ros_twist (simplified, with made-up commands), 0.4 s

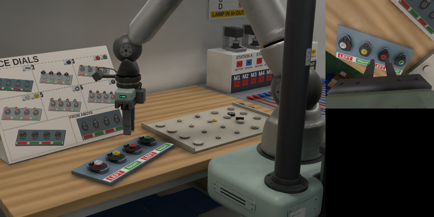R 398 245 88, 1 0 -100, 69 -72 0, 29. Base. Camera -608 863 507, 77 -56 -29, -59 -81 0

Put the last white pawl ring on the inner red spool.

twist: {linear: {x: 0.087, y: -0.225, z: 0.026}, angular: {x: -0.01, y: 0.01, z: -0.02}}
gripper: {position: 0.029}
cmd_vel: {linear: {x: 0.000, y: 0.000}, angular: {z: 0.000}}
